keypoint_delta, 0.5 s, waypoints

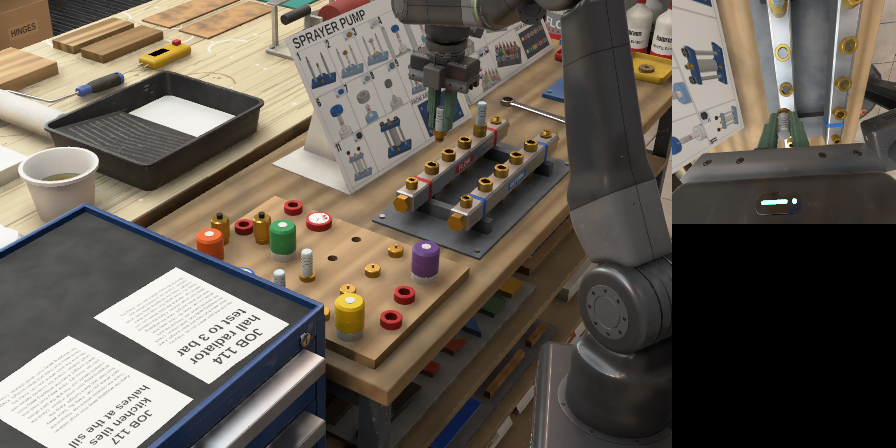R 185 698 1469, 0 100 -1, 82 0 -58, 16. Base. Camera 846, 0 53 85, 100 0 0

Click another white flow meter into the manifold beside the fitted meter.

R555512567507501498495501506
